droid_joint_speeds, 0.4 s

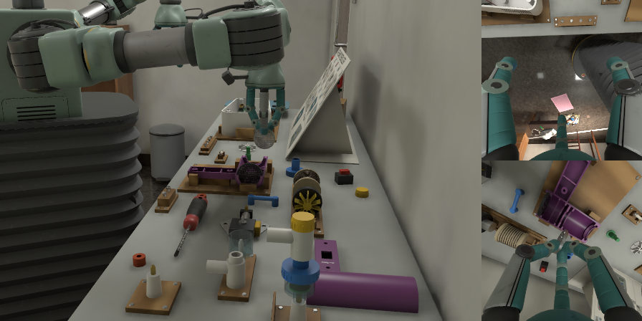R joints 98 35 -89 103 -123 118 145, 489 -167 132, -1 -3 -100, 46 89 -3, 0, tips 0 -12 146, 5 4 145, -5 4 146. L joints 112 52 -82 120 -114 132 -67, 382 243 244, 0 0 -100, 0 -100 0, 142, tips 0 82 147, 71 -41 147, -71 -41 147. Torso joints 277. Base. Camera 47 -1136 396, 35 88 -31, 93 -37 1

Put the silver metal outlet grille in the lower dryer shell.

[-0.12, -0.35, -0.01, -0.19, -0.08, -0.05, 0.18, 0.95, 0.000, 0.000, 0.000, 0.000, 0.000, 0.000, 0.000, 0.000, 0.000, 0.00, 0.00, 0.00, 0.00, 0.00, 0.00, 0.00, 0.00, 0.000, 0.000, 0.000, 0.000, 0.000, 0.000, 0.000, 0.000, 0.000, 0.000, 0.000, 0.000, 0.000]
